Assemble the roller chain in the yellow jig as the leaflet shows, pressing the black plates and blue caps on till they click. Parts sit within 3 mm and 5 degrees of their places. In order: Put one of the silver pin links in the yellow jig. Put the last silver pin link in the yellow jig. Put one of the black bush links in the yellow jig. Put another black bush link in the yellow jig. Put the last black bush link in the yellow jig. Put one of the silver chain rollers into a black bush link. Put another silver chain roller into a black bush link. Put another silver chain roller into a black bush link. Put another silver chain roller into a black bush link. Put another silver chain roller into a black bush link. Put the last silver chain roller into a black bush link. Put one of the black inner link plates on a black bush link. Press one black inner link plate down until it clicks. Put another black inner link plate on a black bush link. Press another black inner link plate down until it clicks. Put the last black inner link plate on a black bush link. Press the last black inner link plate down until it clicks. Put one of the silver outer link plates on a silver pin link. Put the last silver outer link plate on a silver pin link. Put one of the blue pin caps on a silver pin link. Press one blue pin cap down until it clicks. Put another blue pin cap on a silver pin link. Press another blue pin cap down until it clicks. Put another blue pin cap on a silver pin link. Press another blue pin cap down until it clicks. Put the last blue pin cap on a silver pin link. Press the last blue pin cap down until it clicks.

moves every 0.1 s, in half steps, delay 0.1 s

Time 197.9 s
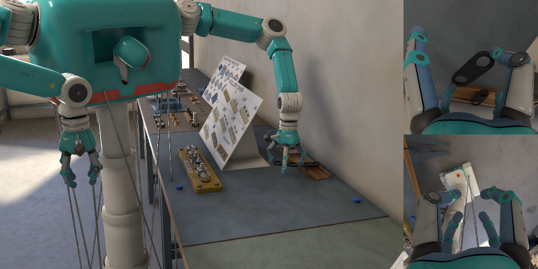C520 R432596452500600500410500543045t500471623i529500623m500529623r471500623e377512416 L573629545500600500405500532078t500546623i581500619m500454623r421500620e565526598

L390480498500548500500e503492492
L390480496500548502500
L390482496500548502500
L390484498500548502500
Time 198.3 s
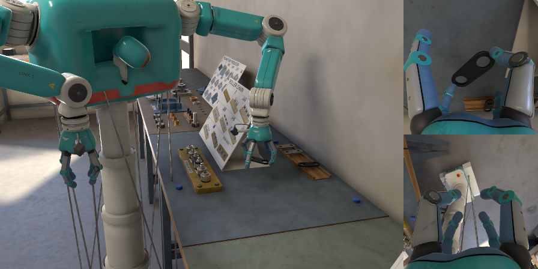C520 R432596452500600500410500543045t500471623i529500623m500529623r471500623e377512416 L549625544501600500423501564078t500546623i576500621m500454623r422500621e566525596

L389490500500548502500
L390494498500548500500
L390498498500548500500
L396500499500544502500
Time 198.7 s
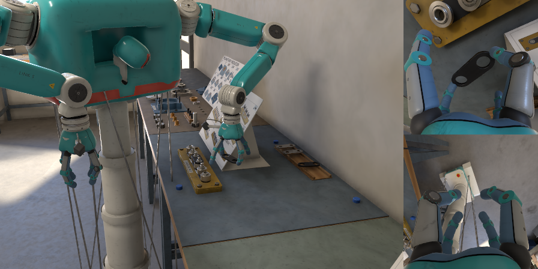C520 R432596452500600500410500543045t500471623i529500623m500529623r471500623e377512416 L525624543500600499451501587078t500546623i576500622m500454623r422500621e565532589

L418512499500536502500
L442522500500524500500
L472516501500512500500
L492504499500504500500
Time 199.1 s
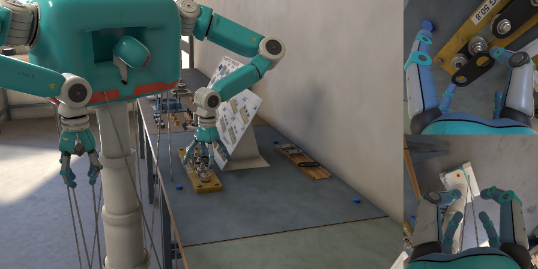C520 R432596452500600500410500543045t500471623i529500623m500529623r471500623e377512416 L507627542500600500476500597078t500546623i576500622m500454623r422500621e561543579

L498498500
hold
hold
L496498502500498500500
L494500501500498502500
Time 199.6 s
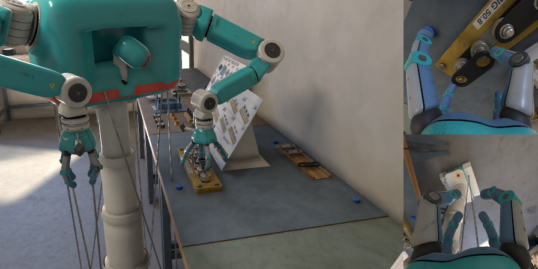C520 R432596452500600500410500543045t500471623i529500623m500529623r471500623e377512416 L505627542500600500478500598078t500546623i576500622m500454623r422500621e561544578

L496506502500498504500
L500510500500498504500
L502512500497500506500
L502512500497500508500
